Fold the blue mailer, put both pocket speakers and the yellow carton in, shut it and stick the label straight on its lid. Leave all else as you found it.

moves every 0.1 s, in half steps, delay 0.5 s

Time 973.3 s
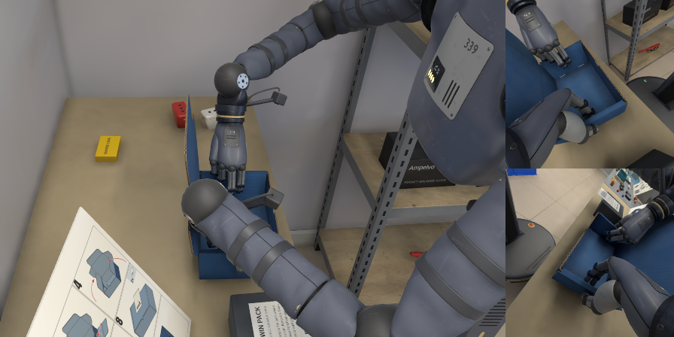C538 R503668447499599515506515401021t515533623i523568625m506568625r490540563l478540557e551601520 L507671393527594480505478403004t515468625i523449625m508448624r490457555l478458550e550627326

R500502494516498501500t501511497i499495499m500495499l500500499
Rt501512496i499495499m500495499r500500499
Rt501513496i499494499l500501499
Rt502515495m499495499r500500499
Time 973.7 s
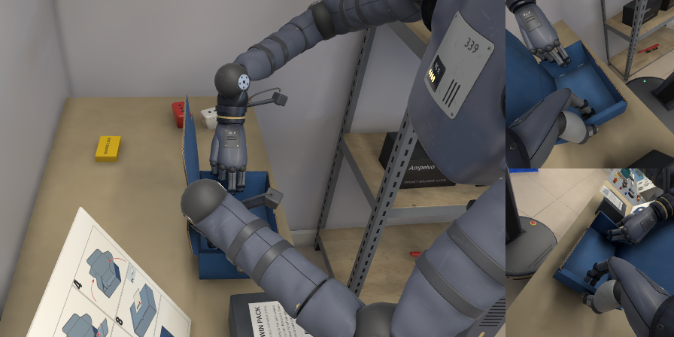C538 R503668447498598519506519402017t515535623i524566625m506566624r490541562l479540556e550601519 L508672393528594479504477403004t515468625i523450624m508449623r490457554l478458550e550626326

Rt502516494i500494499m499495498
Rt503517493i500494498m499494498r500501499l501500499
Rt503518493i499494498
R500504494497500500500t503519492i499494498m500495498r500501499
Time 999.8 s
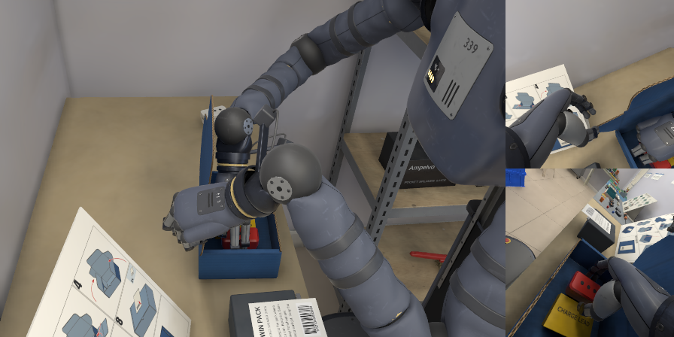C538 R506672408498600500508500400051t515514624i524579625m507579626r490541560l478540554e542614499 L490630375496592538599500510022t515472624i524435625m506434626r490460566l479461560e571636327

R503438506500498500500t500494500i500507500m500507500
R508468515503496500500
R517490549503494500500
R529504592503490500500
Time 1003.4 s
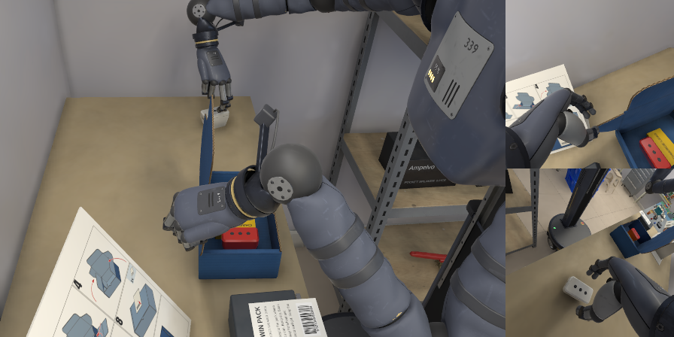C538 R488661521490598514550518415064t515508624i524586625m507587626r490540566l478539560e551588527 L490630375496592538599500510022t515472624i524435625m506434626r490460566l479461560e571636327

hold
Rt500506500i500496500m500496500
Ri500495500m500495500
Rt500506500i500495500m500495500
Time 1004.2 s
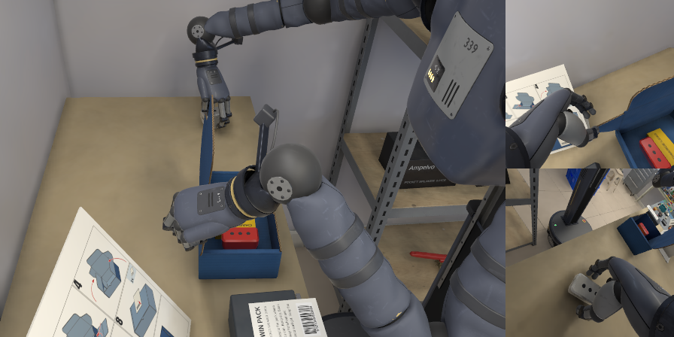C538 R488673521489598514550518415060t515510624i524585625m507585626r490540566l478539560e549593523 L490630375496592538599500510022t515472624i524435625m506434626r490460566l479461560e571636327

Rt500504500i500495500m500494500
Rt500504500i500495500m500494500
Rt500504500i500495500m500494500
Rt500499500i500495500m500499500
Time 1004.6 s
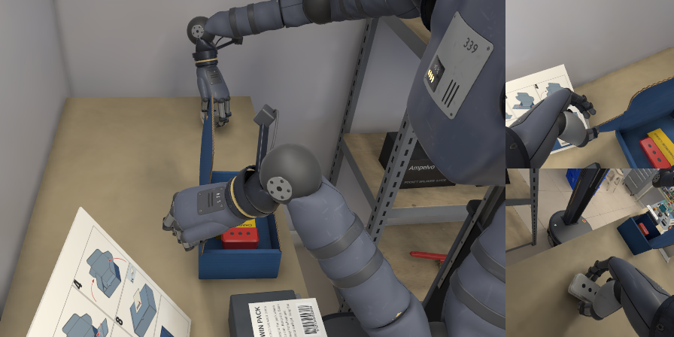C538 R488673521489598514550518415047t515516624i524578625m507578626r490540566l478539560e549593523 L490630375496592538599500510022t515472624i524435625m506434626r490460566l479461560e571636327

Rt500501500i500499500m500498499
Rt501510498i499497499m499495498r500501499l501500499
Rt502520496i499494498m499491497r500500497l501500497
Rt502525493i498490497m499489496
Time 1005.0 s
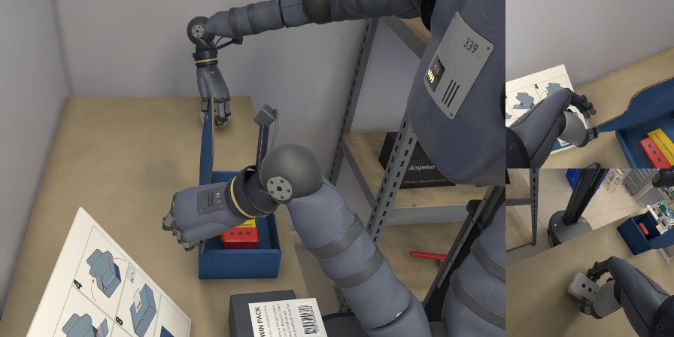C538 R488673521489598514550518415038t515519624i524572625m507572626r490540566l478539560e549593523 L490630375496592538599500510022t515472624i524435625m506434626r490460566l479461560e571636327

Rt501523494r500500497
Rt501523494i499488497m500488496r500500497l501500497
Rt501522495
Rr500500497
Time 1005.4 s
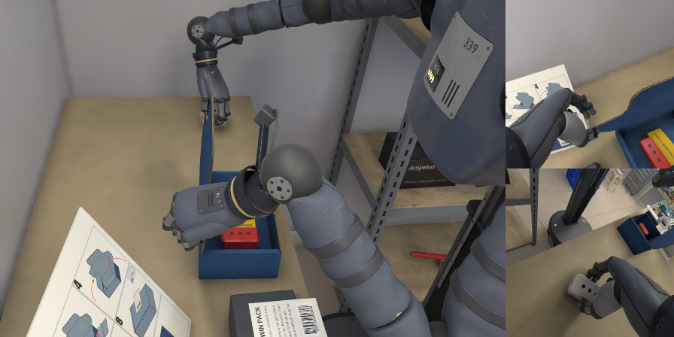C538 R488673521489598514550518415036t515519624i524571625m506570625r490540565l479539559e549593523 L490630375496592538599500510022t515472624i524435625m506434626r490460566l479461560e571636327

R500494500r500500497l500500498
R500462500e505476515
R500432497r500501498l500500498
R509434481500504500500
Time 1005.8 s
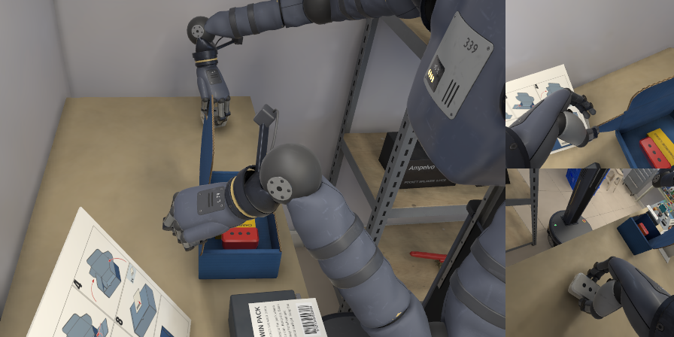C538 R488673521489598514550518415034t515521624i524571625m506570625r490540561l479539556e549593523 L490630375496592538599500510022t515472624i524435625m506434626r490460566l479461560e571636327

R518456454500508500500
R530472421500512500500r499501499l500501499
R537478393499516499500
R540476384499516499500
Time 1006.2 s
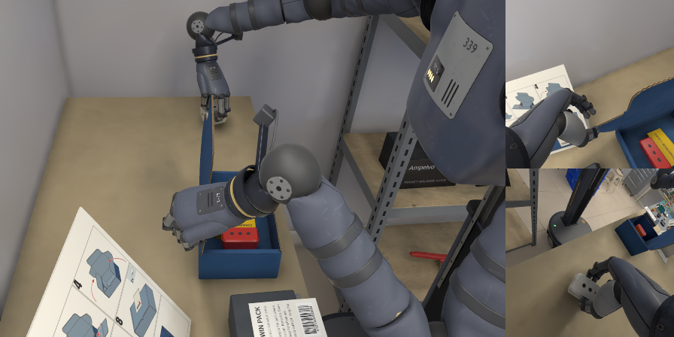C538 R488667521489598515550518415034t515521624i524570625m507570625r491540558l479539553e549591525 L490630375496592538599500510022t515472624i524435625m506434626r490460566l479461560e571636327

R539474385500516500500r500501499l500501499
R536472388500516500500
R534472390497518500500e500494503
R533474391497518500500
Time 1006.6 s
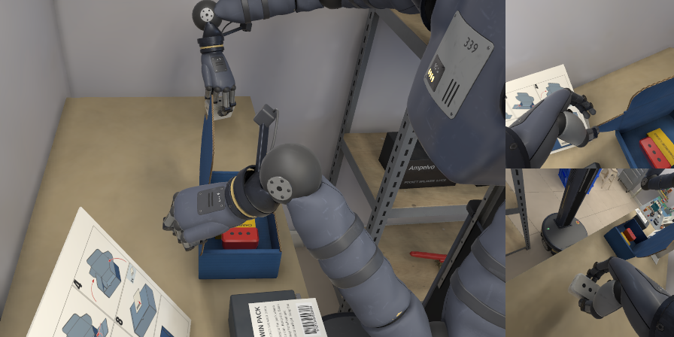C538 R493658508490598516544518412034t515521624i524570625m507570625r490541557l479540552e556585530 L490630375496592538599500510022t515472624i524435625m506434626r490460566l479461560e571636327

R532476393499516499500
R529480393499516499500
R528486394500516500500
R515492391500516500500
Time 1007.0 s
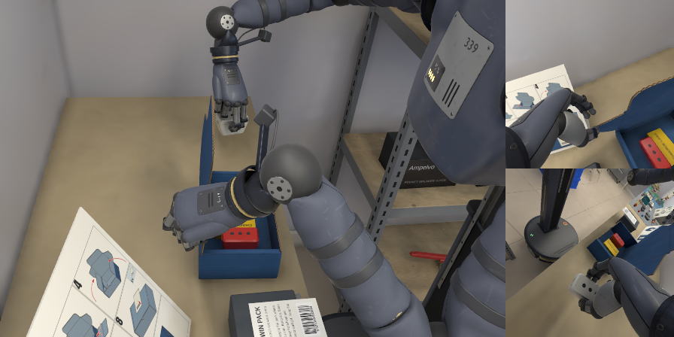C538 R501653484492598517533519408034t515521624i524570625m507570625r490542556l478541551e560584532 L490630375496592538599500510022t515472624i524435625m506434626r490460566l479461560e571636327

R500498388497518500500
R478504392497518500500
R466510405500516500500
R474518443
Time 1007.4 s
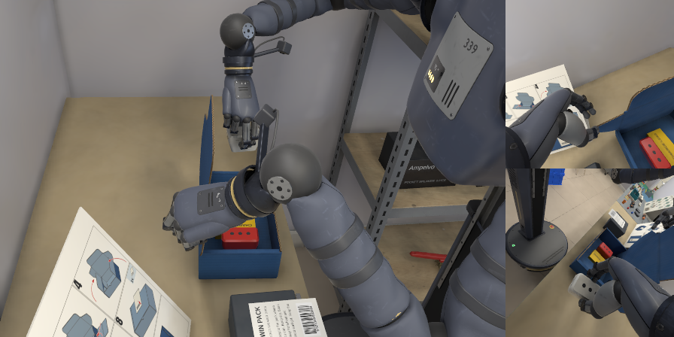C538 R507648461495598517522518404034t515521624i524570625m507570625r490542556l478541551e557586531 L490630375496592538599500510022t515472624i524435625m506434626r490460566l479461560e571636327

R491530481
R501548501
R504564504
R501578501
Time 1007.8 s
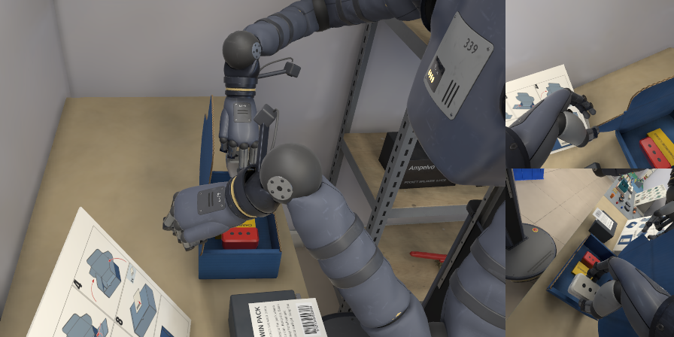C538 R506648438497598517510517402034t515521624i524570625m507570625r490542556l478541551e547596520 L490630375496592538599500510022t515472624i524435625m506434626r490460566l479461560e571636327

R500584500
R500560500
R500528500
R500508500
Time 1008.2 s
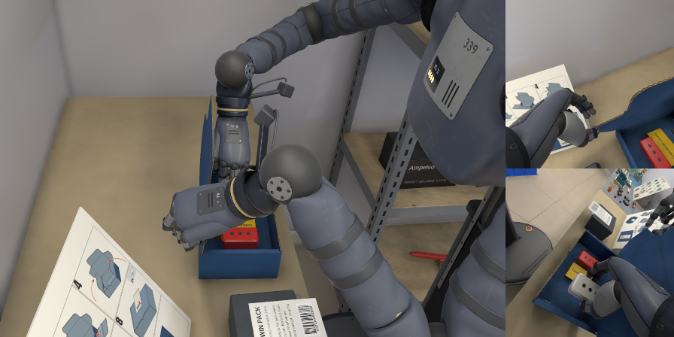C538 R504657433497598518507518402034t515521624i524570625m507570625r490542556l478541551e543602514 L490630375496592538599500510022t515472624i524435625m506434626r490460566l479461560e571636327

hold
hold
Rt500517496i499492498m499491497r500501500l500501500
Rt500506499i500497499m500497499l500501500
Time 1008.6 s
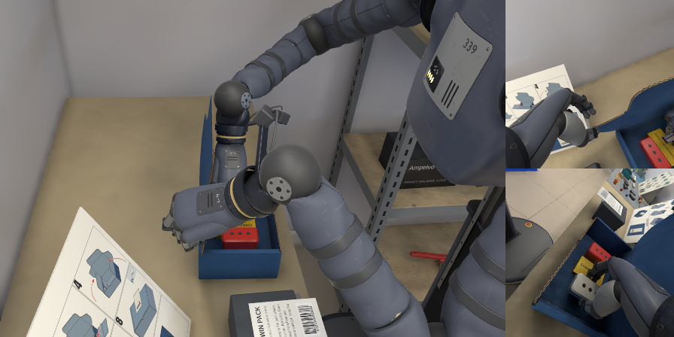C538 R504671433497598518507518402034t515521624i524570625m507570625r490542556l478541551e546607511 L490630375496592538599500510022t515472624i524435625m506434626r490460566l479461560e571636327

Rt500499500i500501500m500501500r500499500l500499500
Rt500498500i500502500m500502500r500499500l500499500
Rt500497500i500503500m500503500
Rt500496500i500504500m500504500
Rt500494500i500508500m500507500r500498502l501499503
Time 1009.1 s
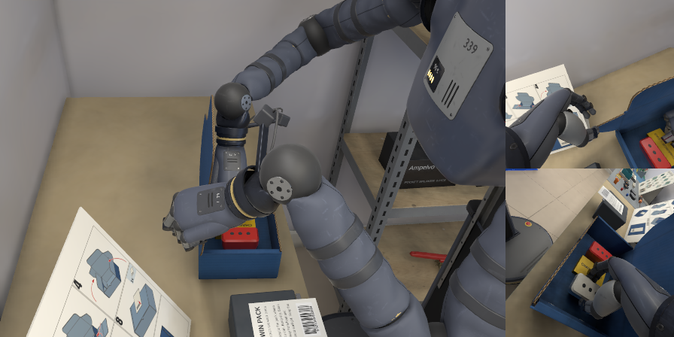C538 R504672433497598518507518402035t515521624i524570625m506570625r490542556l478542551e546607511 L490630375496592538599500510022t515472624i524435625m506434626r490460566l479461560e571636327

Rt500496500r500499506
Ri499507501r500499505l501499506
Rm500502500r500500504
R500494500i499504501r500500502
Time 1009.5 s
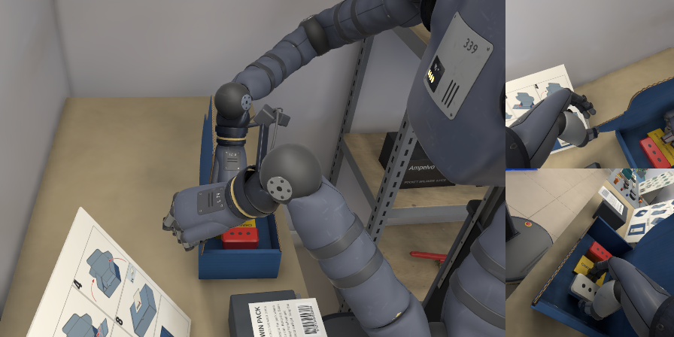C538 R504672433497598518507518402040t515518624i524573625m506573625r490541556l478541551e546607511 L490630375496592538599500510022t515472624i524435625m506434626r490460566l479461560e571636327

R501460501i500504500r500500502l500500502
R503424503500502500500t501505500i500496500m500496500r500500504l500500502
R506424503497510503500t500513500i501489500m500488500
R509448503494518503500i500488500m500488500
